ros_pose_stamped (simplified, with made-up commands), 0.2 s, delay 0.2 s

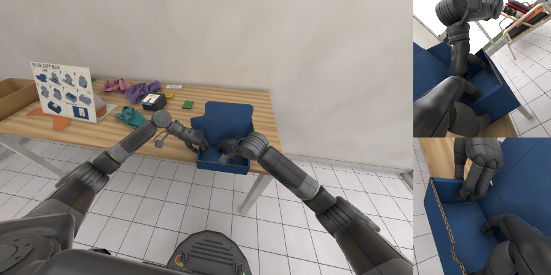R 466 -9 817, 1 0 -100, 79 61 0, 79, tips 15 1 125, 23 94 126, 6 96 125, -10 41 65, -22 39 59. L 461 114 842, 3 -22 -97, -1 98 -22, 5, tips 15 -39 123, 24 -58 125, 6 -58 124, -10 -43 55, -22 -42 51. Base. Head 10 45. Camera 96 15 1358, 66 12 -74, 17 -99 -1
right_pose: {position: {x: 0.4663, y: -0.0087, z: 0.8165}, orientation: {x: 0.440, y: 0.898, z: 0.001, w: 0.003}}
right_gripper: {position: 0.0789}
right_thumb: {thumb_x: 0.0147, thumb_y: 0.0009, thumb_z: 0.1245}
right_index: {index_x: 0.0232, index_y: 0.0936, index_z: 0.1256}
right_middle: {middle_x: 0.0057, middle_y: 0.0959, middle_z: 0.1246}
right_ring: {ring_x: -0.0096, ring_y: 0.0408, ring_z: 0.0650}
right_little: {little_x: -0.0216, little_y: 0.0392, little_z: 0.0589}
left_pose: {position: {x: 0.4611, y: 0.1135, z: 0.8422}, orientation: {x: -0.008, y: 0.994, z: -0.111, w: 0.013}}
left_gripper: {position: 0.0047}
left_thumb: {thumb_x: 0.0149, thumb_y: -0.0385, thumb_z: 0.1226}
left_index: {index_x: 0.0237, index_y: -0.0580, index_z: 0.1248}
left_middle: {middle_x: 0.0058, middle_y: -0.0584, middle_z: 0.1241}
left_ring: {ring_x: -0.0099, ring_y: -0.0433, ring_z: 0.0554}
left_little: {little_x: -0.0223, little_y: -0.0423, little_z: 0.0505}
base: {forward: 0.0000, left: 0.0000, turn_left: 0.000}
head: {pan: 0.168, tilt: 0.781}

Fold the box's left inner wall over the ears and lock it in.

right_pose: {position: {x: 0.4630, y: -0.0114, z: 0.8008}, orientation: {x: 0.439, y: 0.898, z: 0.001, w: 0.001}}
right_gripper: {position: 0.0790}
right_thumb: {thumb_x: 0.0149, thumb_y: 0.0008, thumb_z: 0.1248}
right_index: {index_x: 0.0234, index_y: 0.0930, index_z: 0.1255}
right_middle: {middle_x: 0.0062, middle_y: 0.0940, middle_z: 0.1254}
right_ring: {ring_x: -0.0096, ring_y: 0.0408, ring_z: 0.0642}
right_little: {little_x: -0.0215, little_y: 0.0393, little_z: 0.0590}
left_pose: {position: {x: 0.4596, y: 0.1144, z: 0.8268}, orientation: {x: -0.009, y: 0.994, z: -0.104, w: 0.003}}
left_gripper: {position: 0.0000}
left_thumb: {thumb_x: 0.0159, thumb_y: -0.0475, thumb_z: 0.1196}
left_index: {index_x: 0.0224, index_y: -0.0521, index_z: 0.1227}
left_middle: {middle_x: 0.0058, middle_y: -0.0534, middle_z: 0.1221}
left_ring: {ring_x: -0.0100, ring_y: -0.0426, ring_z: 0.0556}
left_little: {little_x: -0.0219, little_y: -0.0424, little_z: 0.0505}
base: {forward: -0.0001, left: -0.0001, turn_left: 0.000}
head: {pan: 0.165, tilt: 0.780}
